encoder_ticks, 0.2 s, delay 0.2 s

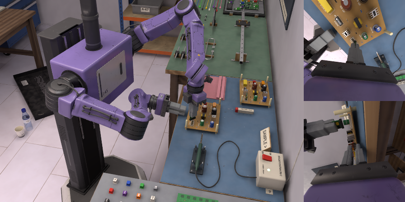R joints 77 -7 63 110 -54 130 154, 391 150 827, 95 27 -16, -15 -4 -99, 13. L joints 126 29 54 108 -40 -80 -33, 459 99 872, 0 0 -100, 88 -48 0, 1. Torso joints 638. Base. Camera 835 -920 1748, -39 70 -60, 87 49 -1
2922,1967,2768,3295,1432,3526,3805,13,3487,2383,2665,3278,1588,1143,1674,1,638,0,0,2048

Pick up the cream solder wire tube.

2922,1967,2769,3296,1433,3526,3805,13,3555,2320,2571,3273,1643,1234,2057,0,637,0,0,2048
